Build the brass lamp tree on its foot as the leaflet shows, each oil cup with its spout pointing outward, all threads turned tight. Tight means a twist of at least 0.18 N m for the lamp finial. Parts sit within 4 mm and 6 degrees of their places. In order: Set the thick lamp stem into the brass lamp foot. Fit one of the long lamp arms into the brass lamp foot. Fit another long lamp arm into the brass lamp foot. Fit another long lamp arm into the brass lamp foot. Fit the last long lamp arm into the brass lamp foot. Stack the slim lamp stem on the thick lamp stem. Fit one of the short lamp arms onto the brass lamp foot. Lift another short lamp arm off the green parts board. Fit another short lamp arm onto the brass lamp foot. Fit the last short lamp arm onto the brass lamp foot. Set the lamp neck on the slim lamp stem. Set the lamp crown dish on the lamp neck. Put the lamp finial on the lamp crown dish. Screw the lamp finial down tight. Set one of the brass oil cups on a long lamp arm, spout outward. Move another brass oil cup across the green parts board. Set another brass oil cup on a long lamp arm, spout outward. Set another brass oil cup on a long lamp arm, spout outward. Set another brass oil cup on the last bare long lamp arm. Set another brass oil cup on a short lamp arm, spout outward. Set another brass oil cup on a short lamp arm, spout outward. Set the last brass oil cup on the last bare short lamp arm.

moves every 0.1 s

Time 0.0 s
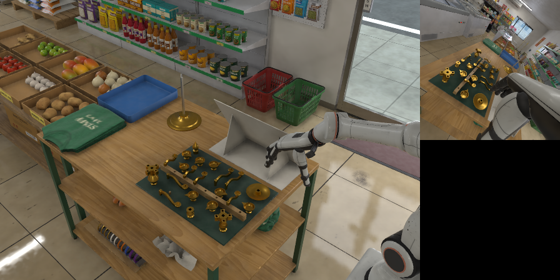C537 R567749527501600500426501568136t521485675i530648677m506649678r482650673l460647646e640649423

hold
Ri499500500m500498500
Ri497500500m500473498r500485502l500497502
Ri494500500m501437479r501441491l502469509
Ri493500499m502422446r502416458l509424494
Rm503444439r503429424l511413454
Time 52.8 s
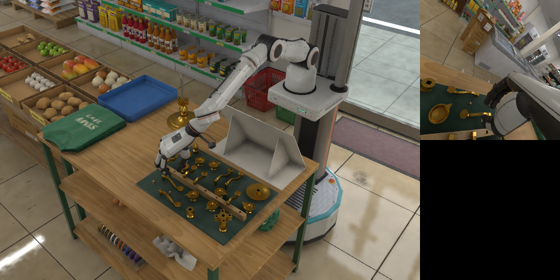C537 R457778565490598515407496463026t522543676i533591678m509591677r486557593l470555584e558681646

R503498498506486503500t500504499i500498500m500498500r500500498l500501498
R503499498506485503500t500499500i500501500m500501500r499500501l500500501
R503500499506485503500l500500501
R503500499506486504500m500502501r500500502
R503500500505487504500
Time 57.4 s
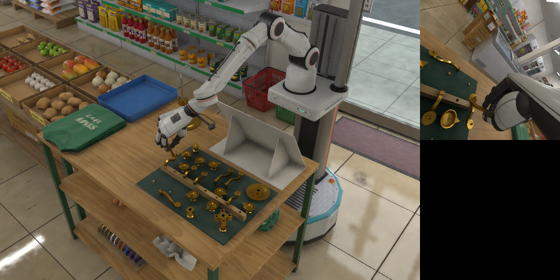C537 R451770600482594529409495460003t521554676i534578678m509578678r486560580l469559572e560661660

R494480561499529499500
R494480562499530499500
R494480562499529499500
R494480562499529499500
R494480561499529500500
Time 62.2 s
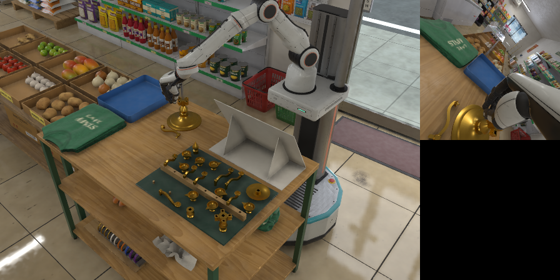C537 R450764680509598519428494569000t522559676i533574678m509573676r486558587l469556579e556652683

Rt499500502i501499501
Rt500504498i500497499m500499499r500500502l501500502
R501499500t500504498m500499499r500500496l501501497
Rt499503499i499498499
R500498498t499504499m500499500r500500496l500500496
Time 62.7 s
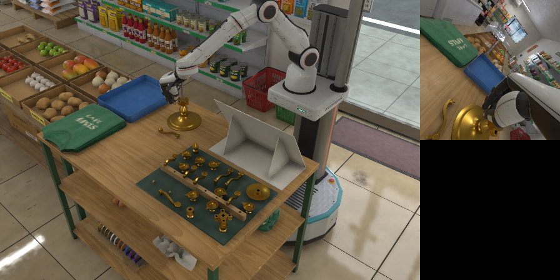C537 R450764680509598519428494569000t522559676i534574678m509573677r486557590l470556582e556653683

R498494492i499498500r499501497l500501497
R495489484r499501497
R492484474l500501498
R491481468r500501498
R490480468
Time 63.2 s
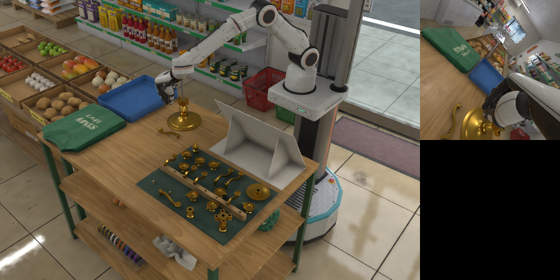C537 R446757667509598519428493569000t522559676i533573678m509573677r486558586l469557578e554656679

R492483473
R494486479i500498499
R496491487
R498495495
hold
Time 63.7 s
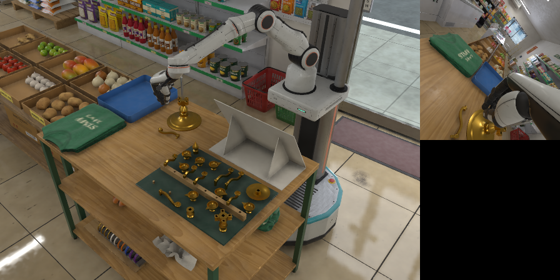C537 R443752659509598519428493569000t522559676i534573678m509573677r486558586l469557578e552660674

hold
R501499500
R502499499 B500499500
R503499499 B500498500
R504499499 B500496500
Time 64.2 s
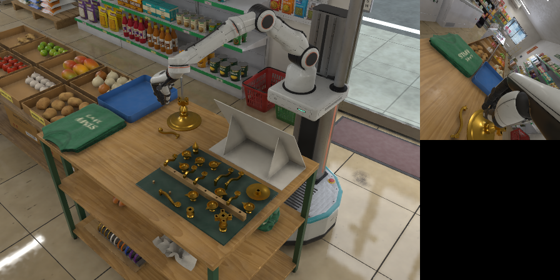C537 R443752659509598519428493569000t522559676i534573678m509573677r486558586l469557578e552660674

R505499497 B500495500
R505499496 B500493500
R506499495 B501492500
R508499495 B501491500
R509500494 B500490500
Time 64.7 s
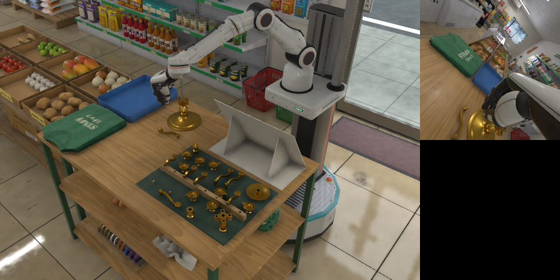C537 R443752659509598519428493569000t522559676i534573678m509573677r486558586l469557578e551659676

R509499494 B500489500
R510498493 B501488500
R510499492 B501487500
R511500491 B500486500
R511499492 B500485500
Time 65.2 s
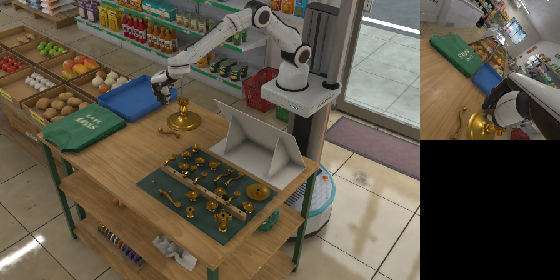C537 R443752659509598519428493569000t522559676i534573678m509573677r486558586l469557578e548657679

R512499491 B501485500
R513499490 B501484500
R513499489500500499500 B501484500
R513499490 B501484500
R513500490 B501483500
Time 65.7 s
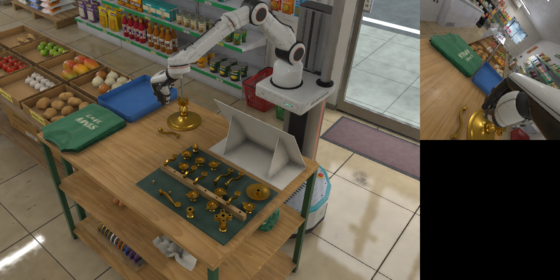C537 R443752659509598519428493569000t522559676i534573678m509573677r486558586l469557578e545655683

R513499490 B500483500
R512499491 B500483500
R514499490 B501484500
R513499490 B501484500
R512499490 B501484500
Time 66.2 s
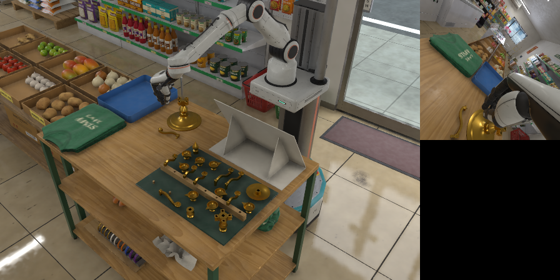C537 R443752659509598519428493569000t522559676i534573678m509573677r486558586l469557578e541654687

R512499491 B501485500
R511499492 B501486500
R511499492 B500486500
R510499492 B500487500
R509500493 B500488500
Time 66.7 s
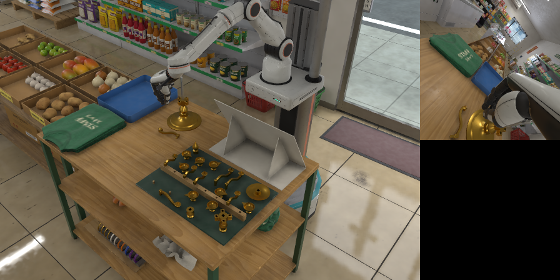C537 R443752659509598519428493569000t522559676i534573678m509573677r486558586l469557578e538653691

R508500494 B501489500
R509499494 B501490500
R507499496 B500492500
R506499496 B500493500
R505499497 B500494500
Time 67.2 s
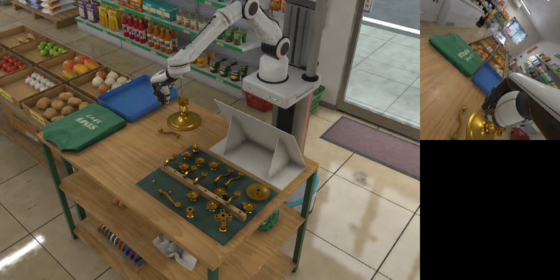C537 R443752659509598519428493569000t522559676i534573678m509573677r486558586l469557578e536653693

R503499498 B500495500
R503500499
R502499500 B500499500
hold
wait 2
Rt500502499i500501500m499498499
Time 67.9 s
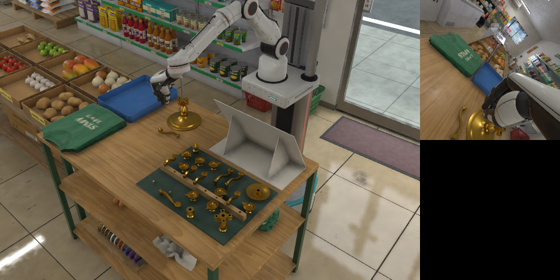C537 R443752659509598519428494569000t522559676i534573678m509573677r486558586l469557578e535653694

Rt499488503i502517504m499495496l501500500
Rt499465505i499539506m497482468r500500502l501499501
Rt497449503i491560501m498484445r500498504l500500502
Rt502451499i489553495m500496441r500499507l501498504
Rt501461495i492529495m502506462r500499506l501498504
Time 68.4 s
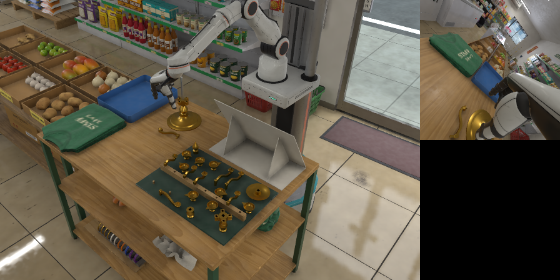C537 R443752659509598519428494569070t521505680i526636680m507558615r486557591l470556581e535653694

Rt501475495i494517495r500500503l501499504
Rt499484496m501503495r500500501
hold
Rt500497499l500500501
hold
hold
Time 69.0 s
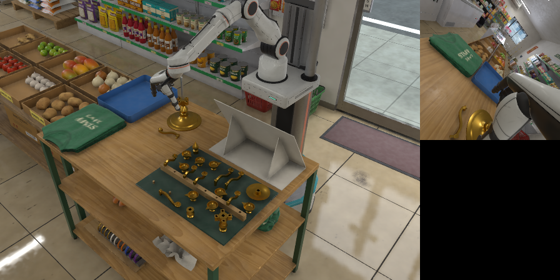C537 R443752659509598519428494569098t521485675i522647677m509562606r486557593l470555585e535653694

hold
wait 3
R498501495500499500500
R496503489499496501500t500509502i500497501
R494505484498491501500t500515502i500491501
R494504483497487501500t500517501i500488501
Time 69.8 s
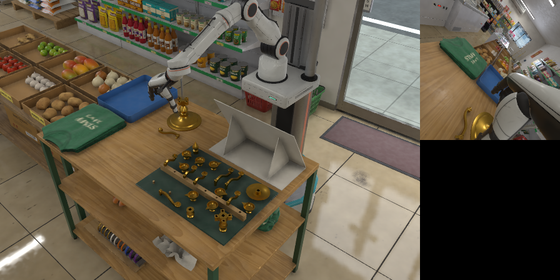C537 R440754654507598518422494562084t521496677i522640678m509562606r486557593l470555585e535654692

R494504485496484502500t500512500i500488500
R494504489496482502500t500510500i500489500
R494505492495480502500t500512500i500488500
R493507493494478502500t500514500i500488500
R493508495494478502500t500511500i500489500
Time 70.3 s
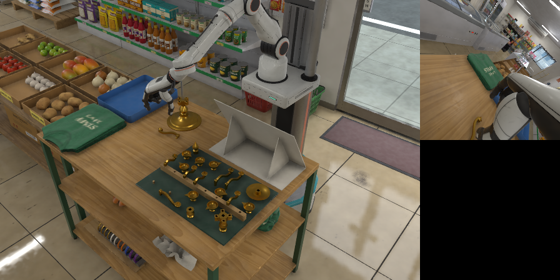C537 R436758647500599513405496530054t521515677i522620678m509562606r486557593l470555585e538650697

R492508496494478501500t500509497i499488495
R492509498494478500500t500508491i500488489
R491509499493478500500t500509484i501488481
R491509500493478500500t501507486i503489484
R491509500494479500500i502490490
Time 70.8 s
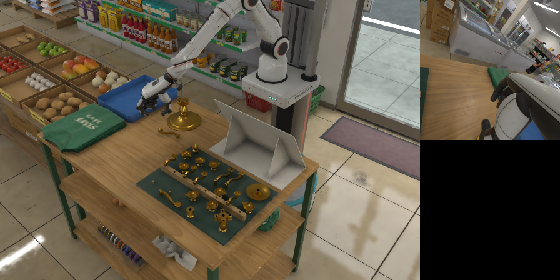C537 R431764645498600503401498488030t522529661i523600658m509562606r486557593l470555585e538646704

R493509501495482499500t502506493i502490497
R494507502495485499500t502511494i501494499
R494505502496487499500t500501499i500499499
R495505502497488499500t499496501i500499500
R497505502497490499500t500499499
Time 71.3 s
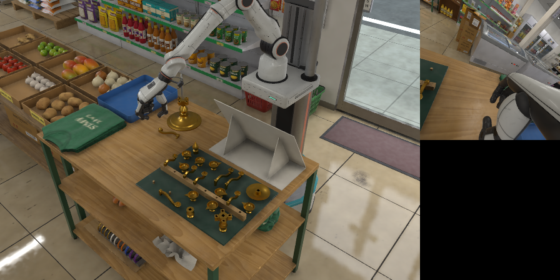C537 R428769645500600498407500462024t523532657i524593656m509562606r486557593l470555585e533648707

R497505503497490499500t501508497
R497504503497490499500t501506497i501495499m500500499r500500499l500500499
R498504503497491499500t501504500i500499500m500499500r500500501l501500500
R499505503497490499500t500501500i500498499m500500499r500501500
R499506503497490499500t500506499i500495498m500500496r500501497l501501497
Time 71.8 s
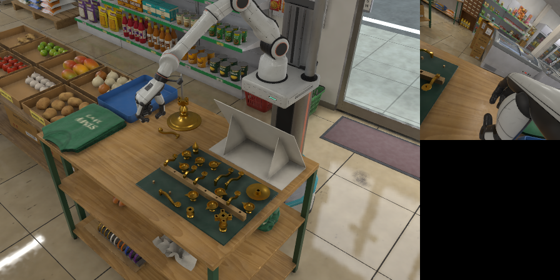C537 R427772646503600495416500445015t524540655i525591656m509562605r486557594l470555584e528650710

R499506504497488498500t500499500i500501500m500500501r499500500l500501500
R499508505497485497500t500501501i499502501m500500502r500500501l500500501
R500509506497482497500t500499501
R501510507497480497500
R503510508496479496500
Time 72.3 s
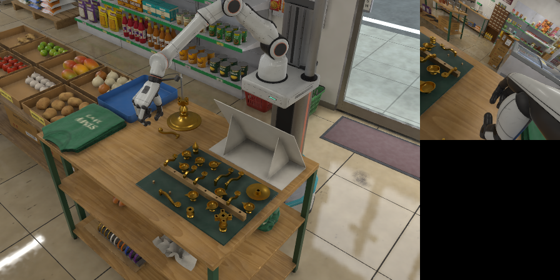C537 R428777648510599493438501421014t524541655i524592657m509562606r486557594l470556585e520656712

R504511508497478495500
R504510509498478495500
R506510509498478495500
R507510509498478495500
R507509509499478494500
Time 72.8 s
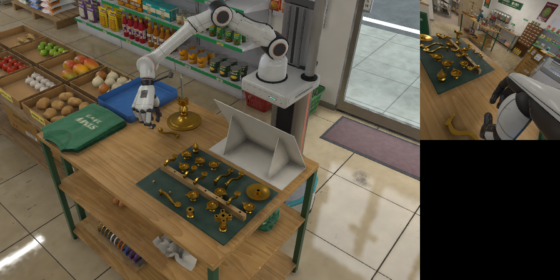C537 R431783653520598497476502403014t524541655i524592657m509562606r486557594l470556585e509669714

R507509509500478494500
R509511510501478494500
R512511511501480495500
R513512513501484496500
R513511513501489497500
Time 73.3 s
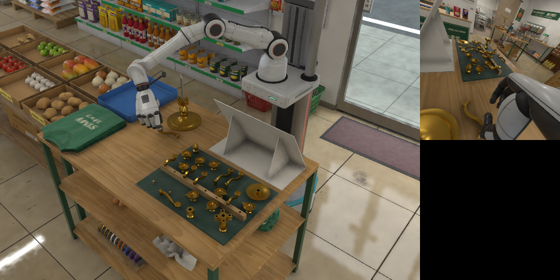C537 R436790659527596507511504401014t524541655i524592657m509562606r486557594l470556585e501683713

R511509511
R508506508
R505502504500500499500
hold
hold
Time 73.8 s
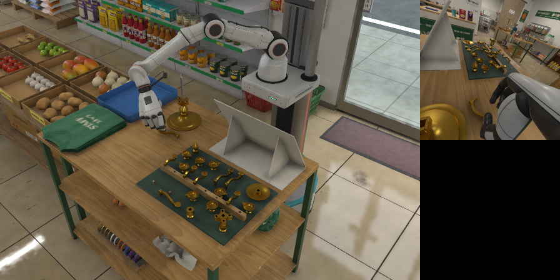C537 R439792662528596508514504401014t524541655i524592657m509562606r486557594l470556585e501684713

R503508503501500500500t500503500i500499500
R505517504
R507523504501500500500t501506498i501495498m500500498r500500498l500500498
R507522504501500500500t500500499i500499500m500501500r499500500l501500500
R507518503t500503498i500496498m500500498r500500498l500500499
